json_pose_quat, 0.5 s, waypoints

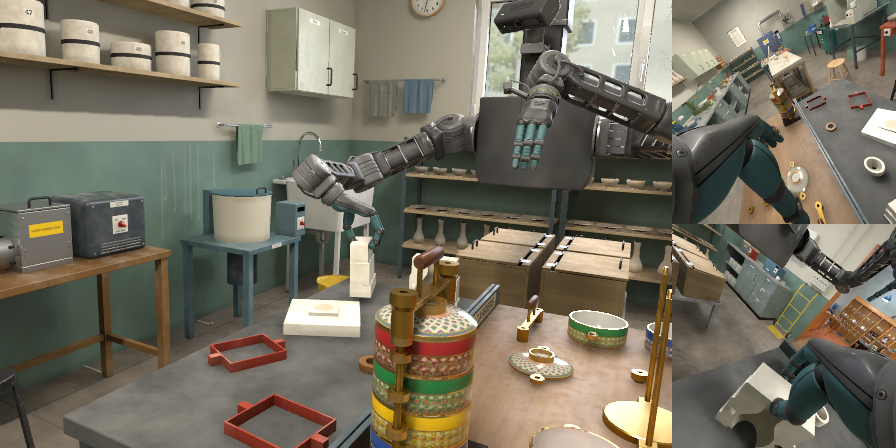R 537 -301 141, -8 15 -99, -44 88 17, 25, tips 17 26 124, 21 66 126, 4 65 125, -13 63 121. L 574 68 367, 4 -8 -100, -99 -10 -4, 96, tips 15 12 123, 21 -106 124, 4 -106 125, -13 -107 122. Base. Camera 1719 273 424, -86 -48 -18, -49 87 3
{"right": {"position": [0.537, -0.301, 0.141], "rotation": [0.023, 0.226, -0.970, -0.083], "gripper": 0.025, "thumb": [0.017, 0.026, 0.124], "index": [0.021, 0.066, 0.126], "middle": [0.004, 0.065, 0.125], "ring": [-0.013, 0.063, 0.121]}, "left": {"position": [0.574, 0.068, 0.367], "rotation": [0.014, 0.739, -0.672, 0.042], "gripper": 0.096, "thumb": [0.015, 0.012, 0.123], "index": [0.021, -0.106, 0.124], "middle": [0.004, -0.106, 0.125], "ring": [-0.013, -0.107, 0.122]}, "base": [0.000, 0.000, 0.000]}

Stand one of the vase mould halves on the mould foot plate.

{"right": {"position": [0.575, -0.298, 0.194], "rotation": [0.004, 0.050, -0.995, -0.086], "gripper": 0.010, "thumb": [0.019, 0.064, 0.107], "index": [0.020, 0.041, 0.116], "middle": [0.004, 0.055, 0.121], "ring": [-0.012, 0.059, 0.120]}, "left": {"position": [0.574, 0.067, 0.367]}}
